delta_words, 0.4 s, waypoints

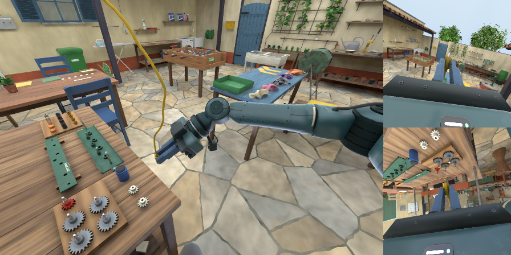R -90 318 304, -78 58 -23, 33 7 -94, 12. L -145 -361 304, 34 -23 91, 93 -1 -36, 13. Base. Head 0 35. Camera 578, 0 58 82, 100 0 0

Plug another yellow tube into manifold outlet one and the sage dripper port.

R right 105 up 69 near 11 tipaway 19 ccw 15 tipright 15 close 12 L left 40 down 137 near 4 tipnear 20 ccw 5 tipleft 4 close 13 B500500500
